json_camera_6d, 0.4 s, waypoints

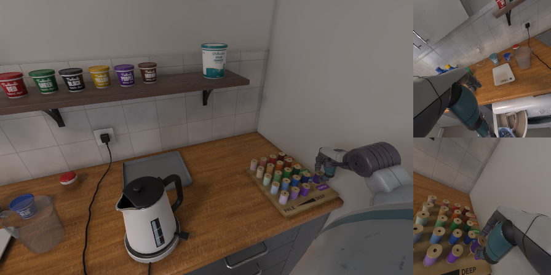R 445 141 754, 2 73 68, 13 -68 72, 12, tips 22 35 153, 24 79 155, 9 56 79. L -604 298 99, 0 85 52, 64 40 -66, 119, tips 21 14 152, 30 -130 154, 6 -130 154. Base. Head -39 32. Camera 632, 0 -85 -52
{"right": {"position": [0.445, 0.141, 0.754], "rotation": [-0.991, -0.073, 0.113, 0.133, -0.678, 0.723], "gripper": 0.012, "thumb": [0.022, 0.035, 0.153], "index": [0.024, 0.079, 0.155], "middle": [0.009, 0.056, 0.079]}, "left": {"position": [-0.604, 0.298, 0.099], "rotation": [0.772, -0.333, 0.541, 0.635, 0.405, -0.658], "gripper": 0.119, "thumb": [0.021, 0.014, 0.152], "index": [0.030, -0.130, 0.154], "middle": [0.006, -0.130, 0.154]}, "base": [0.000, 0.000, 0.000], "head": [-0.689, 0.551]}

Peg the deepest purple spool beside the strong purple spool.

{"right": {"position": [0.448, 0.146, 0.757], "rotation": [-0.989, -0.078, 0.125, 0.144, -0.677, 0.722], "gripper": 0.000, "thumb": [0.024, 0.046, 0.150], "index": [0.025, 0.069, 0.152], "middle": [0.009, 0.056, 0.079]}, "left": {"position": [-0.605, 0.298, 0.099], "rotation": [0.772, -0.332, 0.542, 0.635, 0.404, -0.658], "gripper": 0.119, "thumb": [0.021, 0.014, 0.152], "index": [0.030, -0.130, 0.154], "middle": [0.006, -0.130, 0.154]}, "base": [0.000, 0.000, 0.000], "head": [-0.688, 0.551]}
